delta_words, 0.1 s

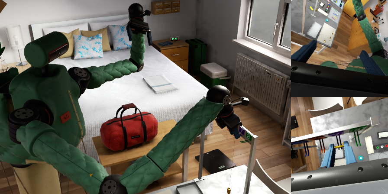R 342 704 1021, 42 89 15, 35 0 -94, 23. L -41 469 1571, 12 59 -80, -85 -37 -39, 110. Camera 1996, -1 46 89, 100 3 0

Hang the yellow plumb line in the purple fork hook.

R right 8 down 5 away 3 tipaway 0 close 10 L right 0
